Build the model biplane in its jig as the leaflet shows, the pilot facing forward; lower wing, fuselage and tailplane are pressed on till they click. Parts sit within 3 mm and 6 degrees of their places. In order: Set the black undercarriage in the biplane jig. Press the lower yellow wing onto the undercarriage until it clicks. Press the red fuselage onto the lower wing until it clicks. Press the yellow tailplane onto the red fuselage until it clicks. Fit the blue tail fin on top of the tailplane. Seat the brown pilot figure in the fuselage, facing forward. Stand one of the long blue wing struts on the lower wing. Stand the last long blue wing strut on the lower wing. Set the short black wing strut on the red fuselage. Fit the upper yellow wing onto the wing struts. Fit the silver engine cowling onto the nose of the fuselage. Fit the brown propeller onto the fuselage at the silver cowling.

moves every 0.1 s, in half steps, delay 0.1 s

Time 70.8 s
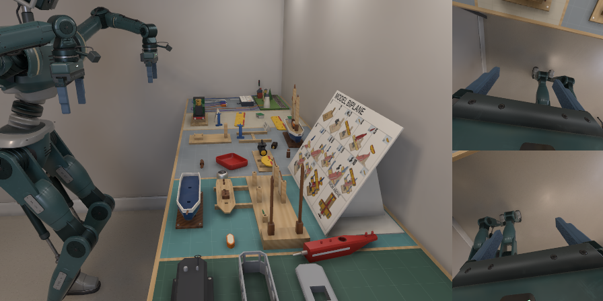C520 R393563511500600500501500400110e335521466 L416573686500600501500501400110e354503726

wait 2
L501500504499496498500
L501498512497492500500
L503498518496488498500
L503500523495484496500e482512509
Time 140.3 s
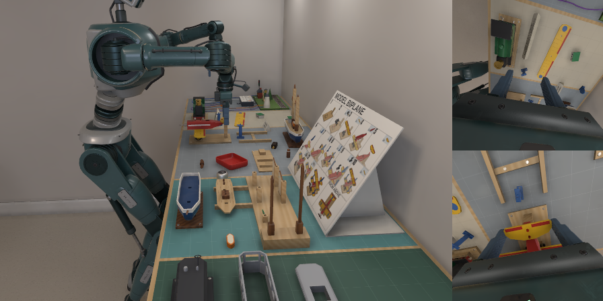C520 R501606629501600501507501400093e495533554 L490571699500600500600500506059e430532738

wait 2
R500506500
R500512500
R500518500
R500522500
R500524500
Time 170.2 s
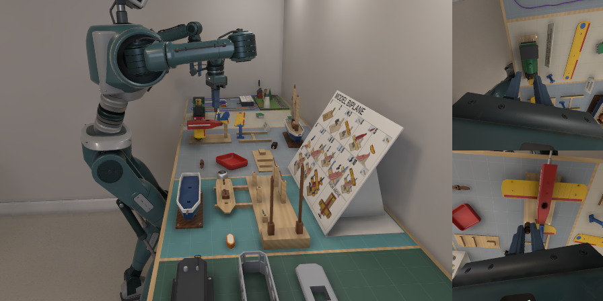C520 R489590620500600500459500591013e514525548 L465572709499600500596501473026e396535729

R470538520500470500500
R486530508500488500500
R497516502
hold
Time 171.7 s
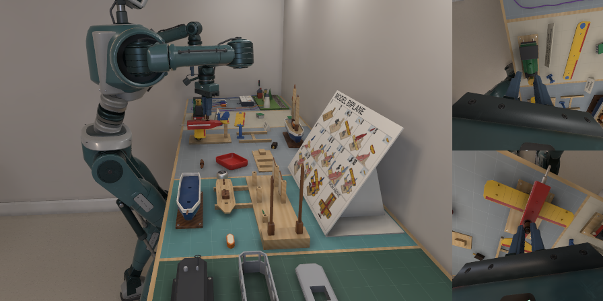C520 R481599628500600502439499579013e513532559 L465572709499600500596501473026e396535729

R500500500
hold
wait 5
R500502500
R500508500e500498500
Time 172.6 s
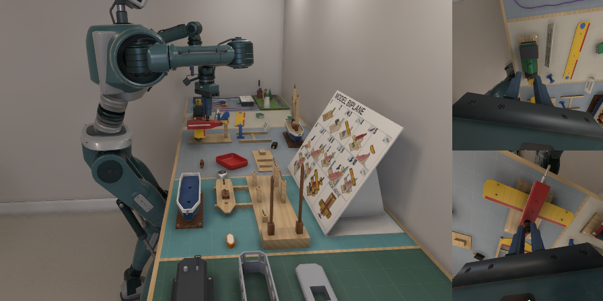C520 R481599628500600502439499579013e513532559 L465572708499600500596501473026e396535729

R500510500e500498503
R500508500
R499508498
R500512500
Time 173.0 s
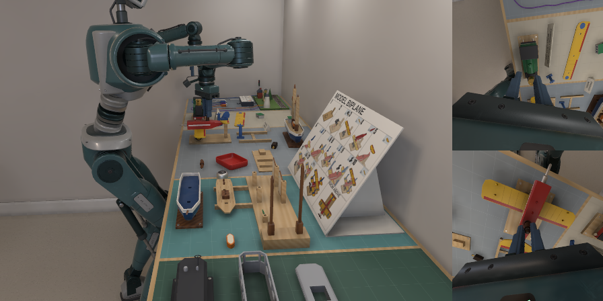C520 R481601628500600502439499579013e512532559 L465572708499600500596501473026e396535729

R500512500
R500512500
R500510500
R500508500
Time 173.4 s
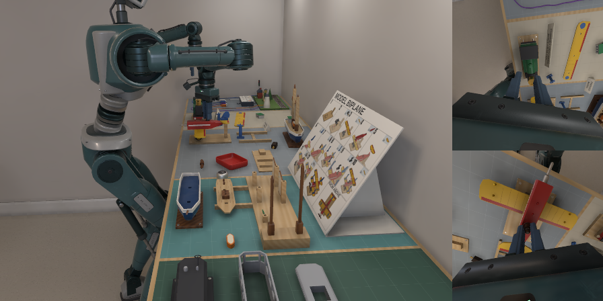C520 R481604628500600502439499579013e512534559 L465572708499600500596501473026e396535729

R498506501
hold
R500504500
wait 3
R500500500
hold
hold
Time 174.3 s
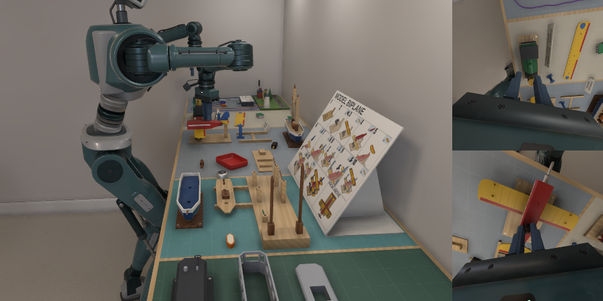C520 R481604628500600502438499579013e512534559 L465572708499600500596501473026e396535729

hold
R500500500500500500513
hold
hold
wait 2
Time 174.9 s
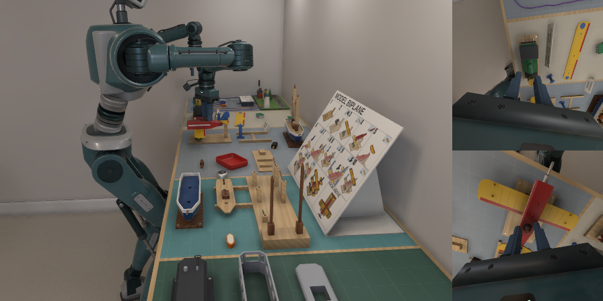C520 R481604628500600502438499579026e512534559 L465572708499600500596501473026e396535729

hold
R500488500
R502472499500500500520
R506454501501502502500
R514444502500508503500
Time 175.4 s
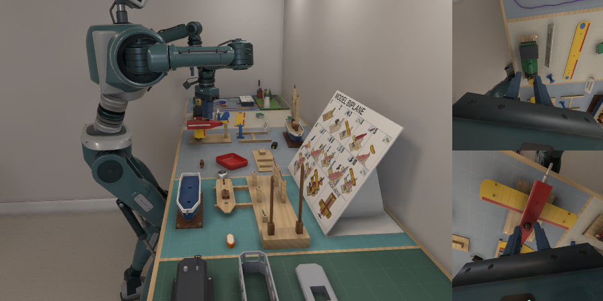C520 R482600628500600502439499579035e513531558 L465572709499600500596501473026e396535729

R539444505498520507500
R567456509497534512500
R588476511495544516500
R595496513493546518500e501508492
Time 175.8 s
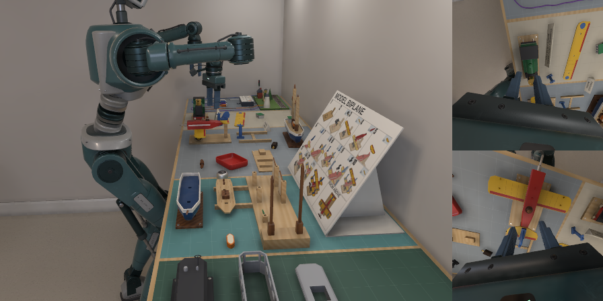C520 R492589630494600501455496589046e513529555 L465572708499600500596501473026e396535729

R592518513491546517500e499514508
R584538511491542514500
R563556507493532510500
R539564505495520506500
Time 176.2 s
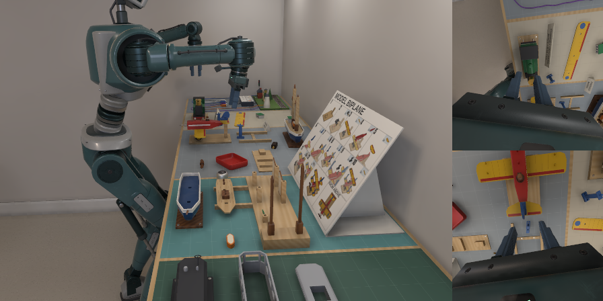C520 R512594632481598499487499599046e513534558 L465572709499600500596501473026e396535729

R520554503497510502500
R507536502
R501516502
R500504500502500499500
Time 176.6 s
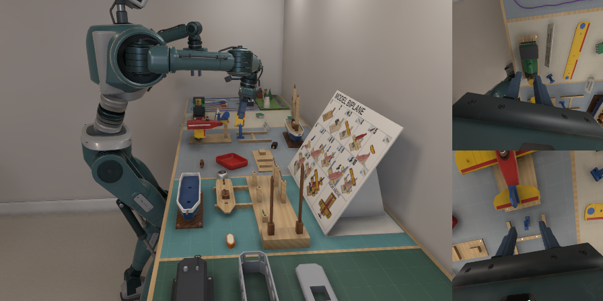C520 R516604633478598498493500600046e512539560 L465572709499600500596501473026e396535729

R500500500
hold
hold
R502502499500504500480
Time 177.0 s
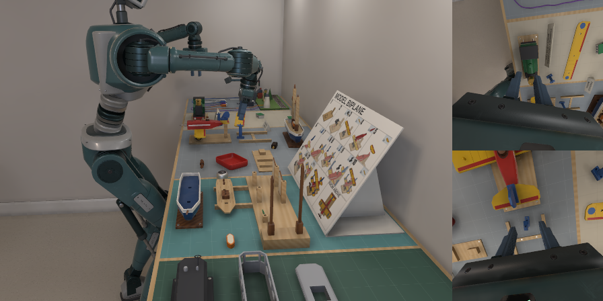C520 R516605633479598499493500600046e512539559 L465572708499600500596501473026e396535729

R502506496500508500500
R504512495502516499500
R504522492502520499500
R504546495500516500500e498516491
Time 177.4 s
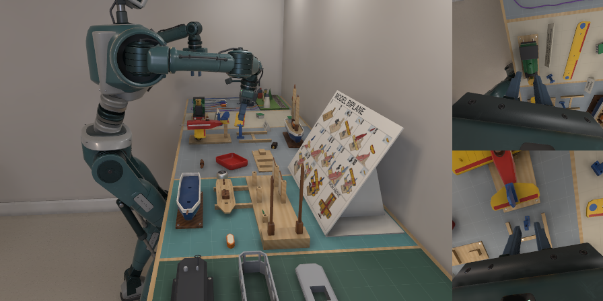C520 R516606632479598501500499600026e512540558 L465572708499600500596501473026e396535729

R502566499500508500500e495526504
R500566500
R500556500
R498538501
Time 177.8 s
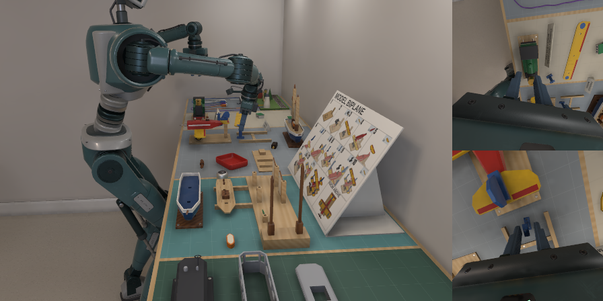C520 R517618631479598503507499600026e512545558 L465572709499600500596501473026e396535729

R500522500
R500510500
hold
hold
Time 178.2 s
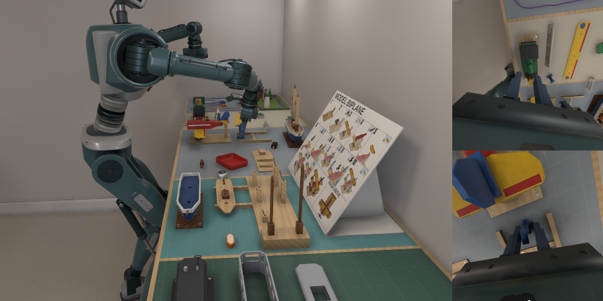C520 R517624632480598503507499600026e511549559 L465572708499600500596501473026e396535729

hold
R500502500
R500506500
R500508500
R500508500500502500500
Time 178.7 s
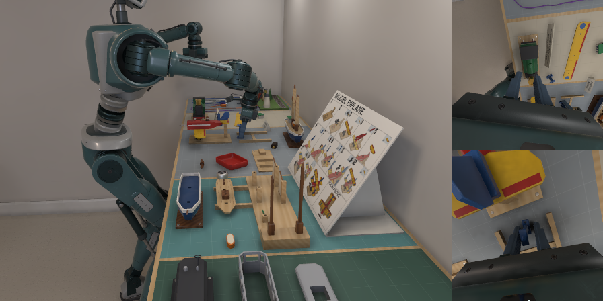C520 R517624632480598503507498600026e511549559 L465572708499600500596501473026e396535729

R500508500
R500508500
R500500500
hold
hold
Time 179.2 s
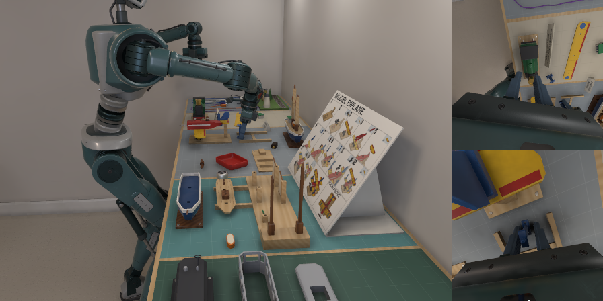C520 R517625632480598503508498600026e510550559 L465572708499600500596500473026e396535729

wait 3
R500498500
R500498500500500500493
hold
hold
